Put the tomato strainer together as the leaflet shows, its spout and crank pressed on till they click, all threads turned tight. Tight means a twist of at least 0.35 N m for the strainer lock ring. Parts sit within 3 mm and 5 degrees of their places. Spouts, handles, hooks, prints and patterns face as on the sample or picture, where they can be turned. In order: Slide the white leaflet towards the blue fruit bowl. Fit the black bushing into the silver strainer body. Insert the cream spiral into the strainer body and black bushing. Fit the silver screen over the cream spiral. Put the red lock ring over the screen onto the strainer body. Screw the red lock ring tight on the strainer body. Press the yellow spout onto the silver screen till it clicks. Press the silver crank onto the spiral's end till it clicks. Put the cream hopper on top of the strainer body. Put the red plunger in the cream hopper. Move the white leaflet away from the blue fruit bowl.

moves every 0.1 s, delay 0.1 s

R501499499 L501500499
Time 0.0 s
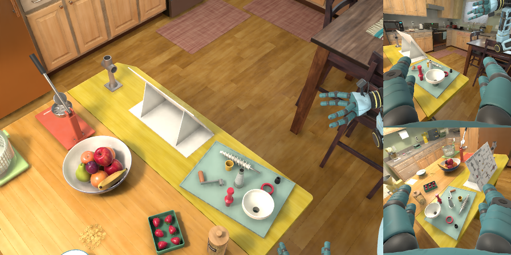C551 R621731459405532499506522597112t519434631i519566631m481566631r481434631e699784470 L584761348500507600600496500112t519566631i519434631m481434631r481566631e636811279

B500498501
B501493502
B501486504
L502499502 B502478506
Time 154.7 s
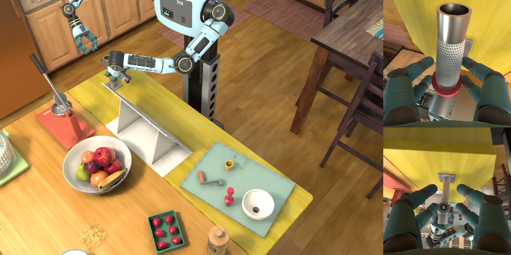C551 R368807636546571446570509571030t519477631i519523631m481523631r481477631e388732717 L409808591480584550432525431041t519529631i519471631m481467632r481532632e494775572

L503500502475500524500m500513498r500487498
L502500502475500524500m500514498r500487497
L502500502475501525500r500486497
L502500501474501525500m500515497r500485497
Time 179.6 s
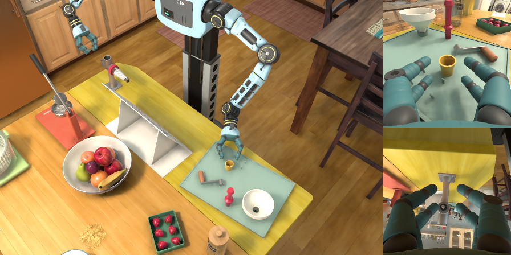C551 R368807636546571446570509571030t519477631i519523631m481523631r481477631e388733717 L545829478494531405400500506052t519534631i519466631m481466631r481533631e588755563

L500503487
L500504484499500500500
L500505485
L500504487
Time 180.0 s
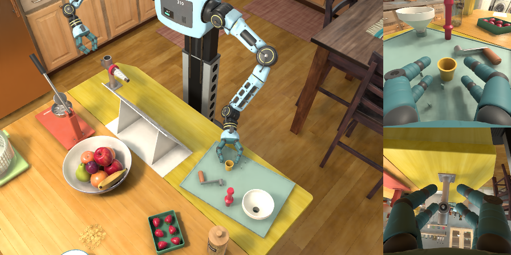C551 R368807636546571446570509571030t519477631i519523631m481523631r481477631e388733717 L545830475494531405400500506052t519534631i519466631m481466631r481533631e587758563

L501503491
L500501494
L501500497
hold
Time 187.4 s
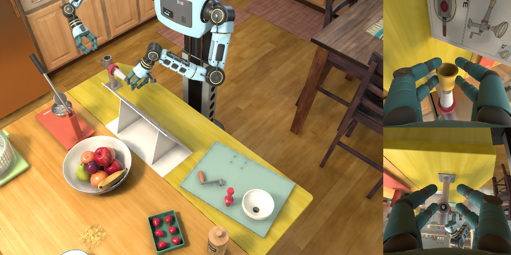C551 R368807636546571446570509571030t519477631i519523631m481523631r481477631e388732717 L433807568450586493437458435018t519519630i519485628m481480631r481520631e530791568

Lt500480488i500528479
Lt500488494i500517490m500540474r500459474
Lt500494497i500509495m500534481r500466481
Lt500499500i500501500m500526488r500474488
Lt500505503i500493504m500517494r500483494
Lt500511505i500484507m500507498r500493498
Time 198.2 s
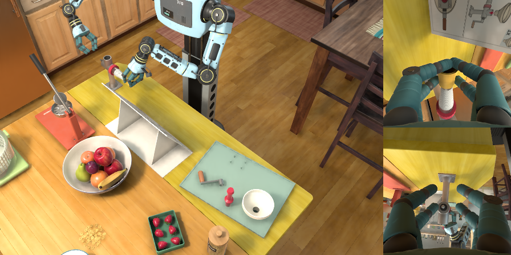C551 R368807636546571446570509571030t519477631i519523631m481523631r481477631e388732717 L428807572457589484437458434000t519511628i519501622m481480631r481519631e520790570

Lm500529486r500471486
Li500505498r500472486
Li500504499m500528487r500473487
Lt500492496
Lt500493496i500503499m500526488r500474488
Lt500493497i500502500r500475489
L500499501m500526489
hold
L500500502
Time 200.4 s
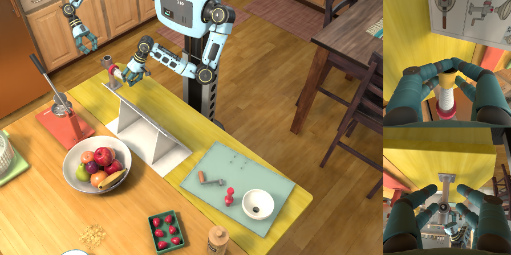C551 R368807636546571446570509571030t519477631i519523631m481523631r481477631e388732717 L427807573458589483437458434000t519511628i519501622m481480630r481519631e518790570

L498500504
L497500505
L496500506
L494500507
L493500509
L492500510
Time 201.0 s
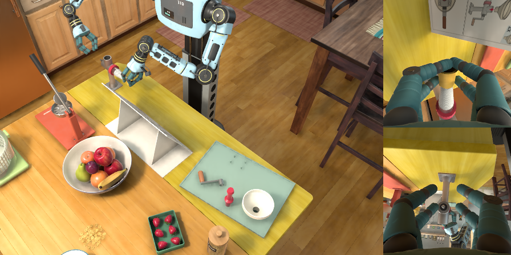C551 R368806636546571446570509571030t519477631i519523631m481523631r481477631e388732717 L427807573459589482437458434000t519511628i519501622m481480630r481519631e518790571

L491500511m500527488
L491500511
L490500511
hold
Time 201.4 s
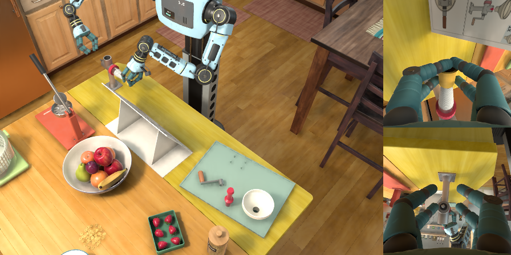C551 R369806635545571446570509571030t519477631i519523631m481523631r481477631e388732717 L427807573459589482438458434000t520511628i519501622m481480630r481519631e517789571

Li500504499r500473487
Lm500528487
Lt499492496
hold
Lr500472487
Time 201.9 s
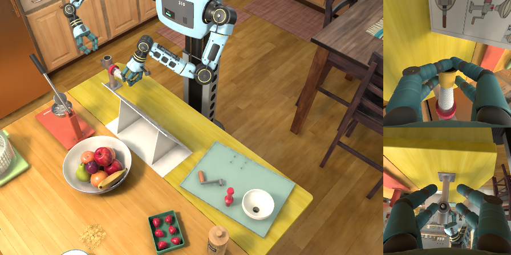C551 R369806635545571446570509571030t519477631i519523631m481523631r481477631e388732717 L427807574459589482438458434000t520510628i519501622m481480630r481519631e516789571

Li500505498
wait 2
L491500510t499491496
L492500509m500529486r500472486
L494500508
L495500506
L497500504m500528487
L499500502t499492496i500504499r500472487
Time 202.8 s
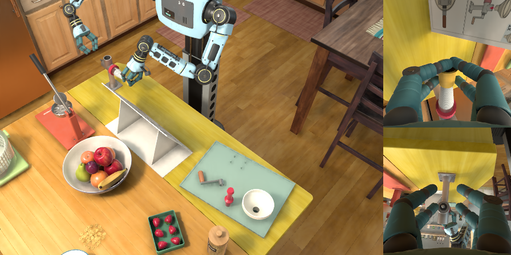C551 R368806636545571446570509571030t519477631i519523631m481523631r481477631e388732717 L427807574459589482437458434000t520510628i519501622m481480630r481519631e517789571

L501500501r500473487
L502500500m500527487
L502500499i500504499m500527488
L503500499r500474488
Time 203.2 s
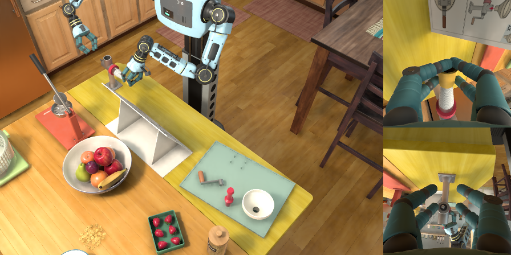C551 R367807637546571446570509571030t519477631i519523631m481523631r481477631e388732717 L427807573458589483437458435000t519510628i519501622m481480630r481519631e518790570

Lt499493497
hold
Li500503499m500526488
hold
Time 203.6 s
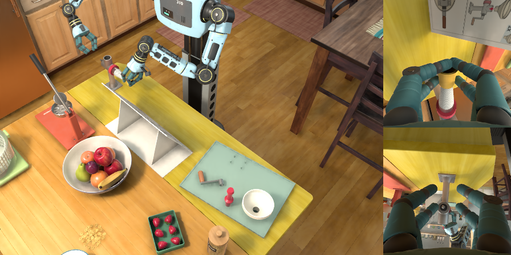C551 R367807637546571446570509571030t519477631i519523631m481523631r481477631e388732717 L427807573458589483437458435000t519510628i519501622m481480630r481519631e519790570

Lt500494497i500502500m500525489r500475489
Lr500476489
Lt500500499i500494503m500517493r500484493
L502500499t500512502i500480507m500501499r500500499
Lt500520503i500470508m500489500r500511500
Lt500521504i500473506m500487501r500512501
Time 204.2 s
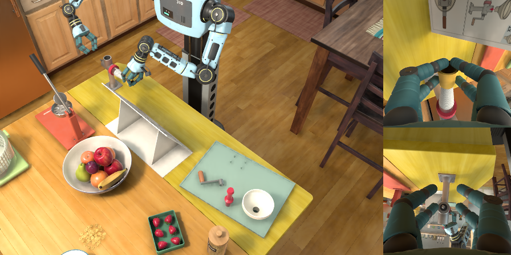C551 R367807636546571446570509571030t519477631i519523631m481523631r481477631e388732717 L427807573458589483437458435001t519512628i519495625m481480630r481520631e519790570

Lt500516502i500477503m500488501r500511501
Lt500505500i500489501m500494500r500505500
L501499501i500497500m500499500
Lt500498500i500501500
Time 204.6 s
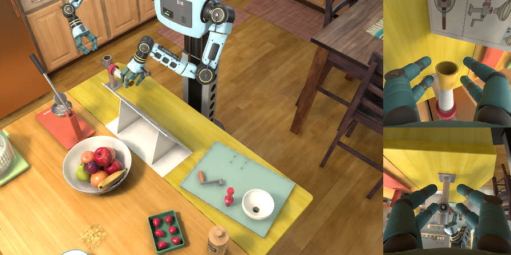C551 R367807636546571446570509571030t519477631i519523631m481523631r481477631e388732717 L427807573458589483437458435050t519533631i519466631m481468631r481532631e519790570

Lt500499500i500502500
L501499501
hold
hold
hold
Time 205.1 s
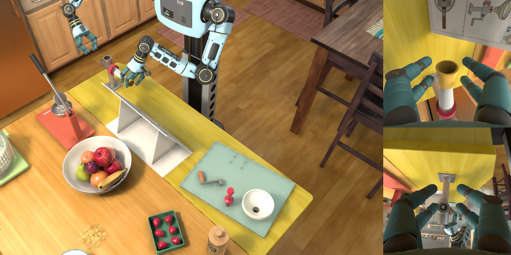C551 R368807636546571446570509571030t519477631i519523631m481523631r481477631e388732717 L427806573458589483437458435047t519532631i519468631m481468631r481532631e519789570

hold
L503497501
L504494501e499501503
L507487502
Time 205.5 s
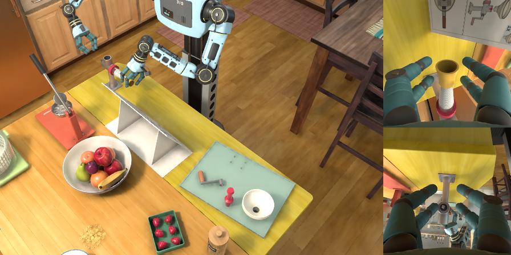C551 R368807636546571446570509571030t519477631i519523631m481523631r481477631e388732717 L427806573458589483437458435047t519532631i519468631m481468631r481532631e519789570

L511482503
L516478500502497500500
L522478494504493500500
L529482485507486499500
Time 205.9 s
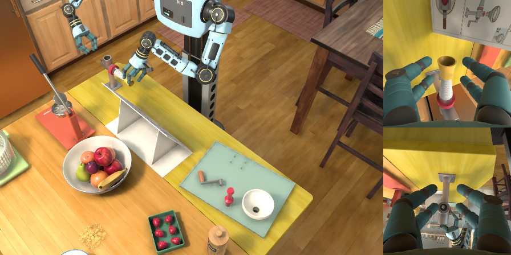C551 R367807636546571446570509571030t519477631i519523631m481523631r481477631e388732717 L431800574458589483438459433047t519532631i519468631m481468631r481532631e519789570

L535486476510480499500
L540490468512475498500
L542493463513472498500e525496485
L543495461513471498500e530487475
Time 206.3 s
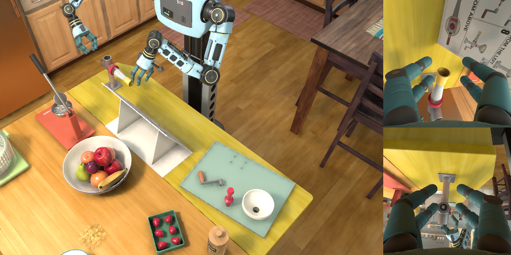C551 R368807636546571446570509571030t519477631i519523631m481523631r481477631e388732717 L443795565463592485456469416047t519532631i519468631m481468631r481532631e524790569

L544495460513470497500e536480469
L544495459513470497500e538477470
L545496460512469497500e541474473
L545498461511469497500e543471475
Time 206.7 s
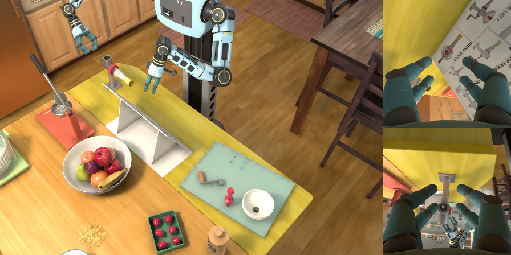C551 R368807636546571446570509571030t519477631i519523631m481523631r481477631e388732717 L458794550471595488489484402047t519532631i519468631m481468631r481532631e536785559

L545499462511469497500e544468479
L545499462510469496500e544465482
L545499461509469496500e542461485
L545500461509469496500e537465490
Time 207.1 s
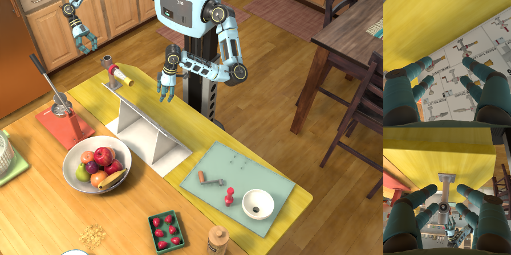C551 R368807636546571446570509571030t519477631i519523631m481523631r481477631e388732717 L471793538478597491522496403047t519532631i519468631m481468631r481532631e551774551

L545501461508469496500e530475497
L544501461508469495500e522484501
L544502461507468495500
L544504461506468494500
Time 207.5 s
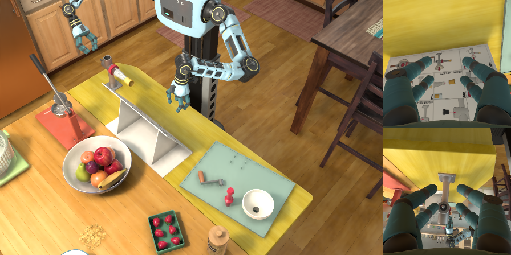C551 R368807636546571446570509571030t519477631i519523631m481523631r481477631e388732717 L489794522487599495561504421047t519532631i519468631m481468631r481532631e563764549

L544505462505468494500
L544505462504469494500
L544505462503469494500
L543506462503469493500
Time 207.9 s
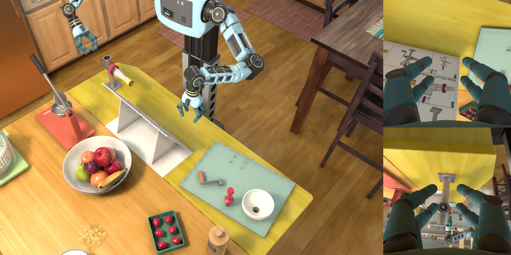C551 R368807636546571446570509571030t519477631i519523631m481523631r481477631e388732717 L504796508496600499587503451047t519532631i519468631m481468631r481532631e568760550

L543507462502468493500
L543509462501468492500
L543509462501468492500
L543510462500469492500
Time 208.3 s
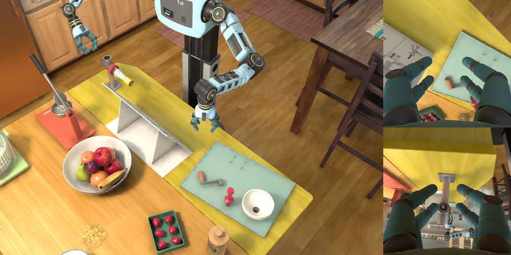C551 R368807636546571446570509571030t519477631i519523631m481523631r481477631e388732717 L519798494504600502599496488047t519532631i519468631m481468631r481532631e568759549

L542510462499469492500
L538510466499472492500
L533508470499475492500
L524506478499482494500
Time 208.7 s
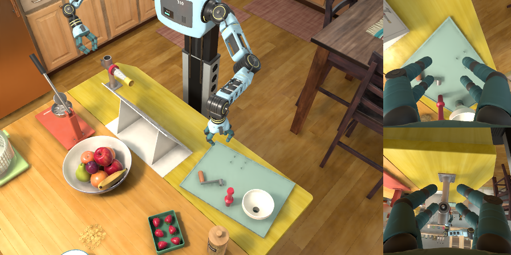C551 R368807636546571446570509571030t519477631i519523631m481523631r481477631e388732717 L533802481511599506596488525047t519532631i519468631m481469631r481532631e563757546

L516503486498488495500
L508501493
hold
hold
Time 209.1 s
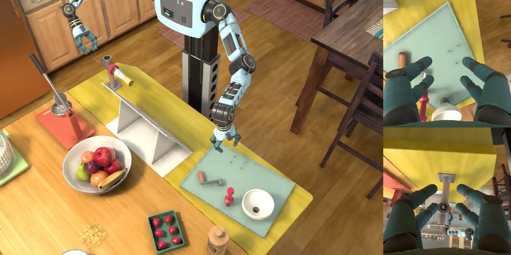C551 R368807636546571446570509571030t519477631i519523631m481523631r481477631e388732717 L539803475515599507591483538047t519532631i519468631m481469631r481532631e557756543

hold
L501500501500500500500
hold
hold
hold
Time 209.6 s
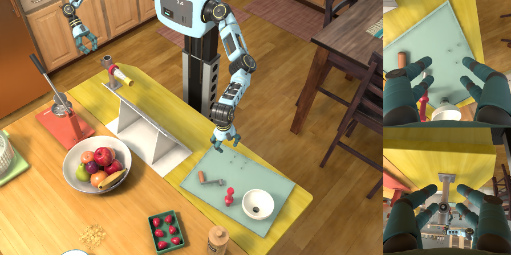C551 R368807636546571446570509571030t519477631i519523631m481523631r481477631e388732717 L539803475515599506591483538047t519532631i519468631m481468631r481532631e557756543

hold
L500499502
hold
L500499502
L500500502
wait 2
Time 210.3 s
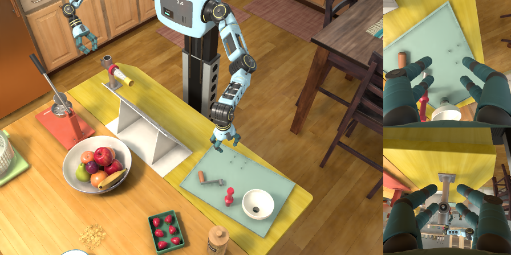C551 R368807636546571446570509571030t519477631i519523631m481523631r481477631e388732717 L539803476515599507591483539047t519532631i519468631m481468631r481532631e558756543

hold
B500503495
B501511482
B502522464
B502531449
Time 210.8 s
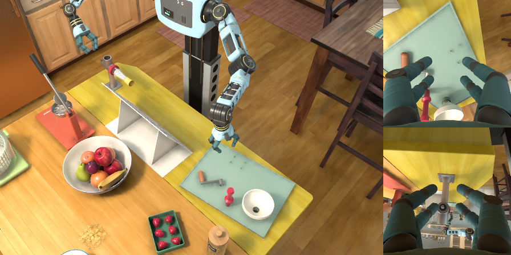C551 R368807638545571445572509569030t519477631i519523631m481523631r481477631e391732718 L536803474516599506592483537047t519532631i519468631m481469631r481532631e557756541

B503536441
B503537440
B503532447
B502523461
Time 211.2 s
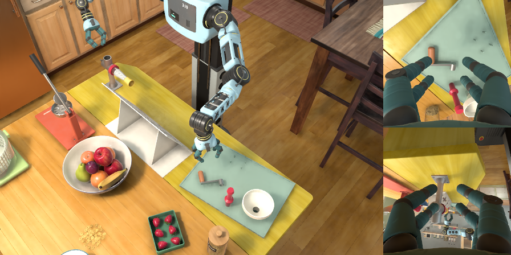C551 R378806650535571439582509557030t519477631i519523631m481523631r481477631e413732725 L517803461516599504596483521047t519532631i519468631m481469631r481532631e548756524

B501512480
hold
hold
hold
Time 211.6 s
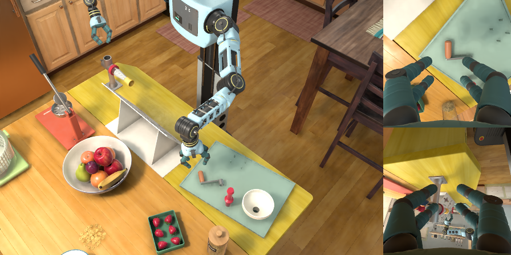C551 R383806654530571436586509550030t519477631i519523631m481523631r481477631e423732727 L507804455517599503598483514047t519532631i519468631m481469631r481532631e543756516

hold
hold
hold
hold
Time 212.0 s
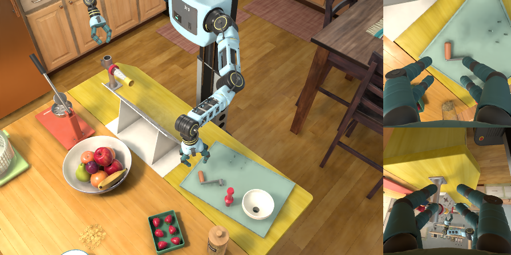C551 R383807655530571436586509551030t519477631i519523631m481523631r481477631e423732727 L507803456517599502598483514047t519532631i519468631m481469631r481532631e543756517

hold
hold
hold
hold
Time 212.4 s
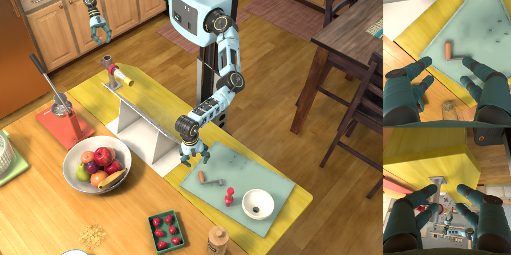C551 R383807655530571436586509551030t519477631i519523631m481523631r481477631e423732727 L507803456517599502598483514047t519532631i519468631m481469631r481532631e543756517

L502504501t500498500i500503500m500502500r500498500
L503508501t500495500i500505500m500505500r500495500
L505517501i500505500
L507526501t500499500i500502500m500502500r500499500
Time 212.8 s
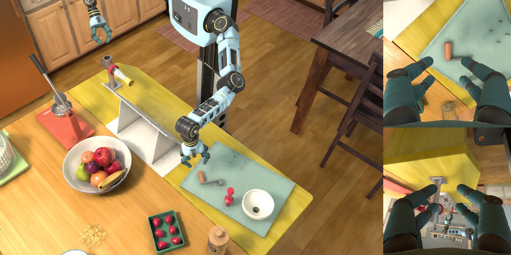C551 R383807655530571436586509551030t519477631i519523631m481523631r481477631e423732727 L507805456517599502598483514041t519529631i519471631m481471631r481529631e543756517

L508536502t500491498i500514497m500514497r500487497
L509542502t500499500i500502500m500501500r500499500
L510541502t500492498i500513497m500512497r500488497
L509536502t500503501i500495501m500495501r500504501
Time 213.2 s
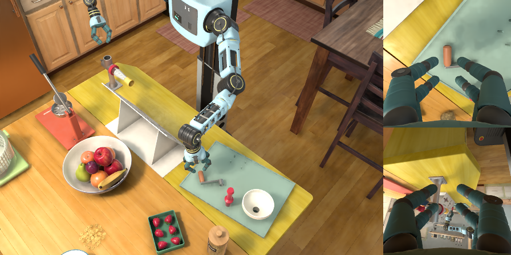C551 R383807655530571436586509551030t519477631i519523631m481523631r481477631e423732727 L510818456517599503598483514029t519524630i519478630m481478630r481523630e544760518

L507526502
L504517501
Lr500503501
L501502501500499500500
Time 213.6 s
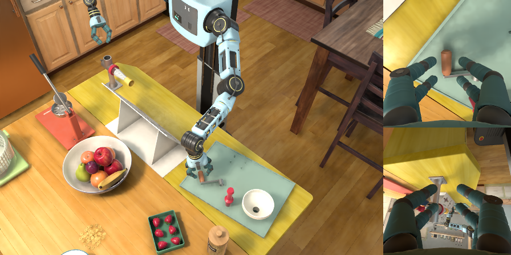C551 R383807655530571436586509551030t519477631i519523631m481523631r481477631e423732727 L512827457517599503598483514035t519526631i519475631m481475631r481525631e544763520

L501500501
hold
hold
L501500501
L501502501
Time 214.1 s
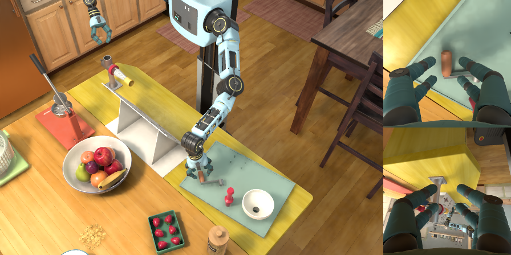C551 R383807655530571436586509551030t519477631i519523631m481523631r481477631e423732727 L512828457517599503597483515036t519526631i519474631m481474631r481526631e543763520

L502505501
L502508501
L503511501
L503513501499500501500
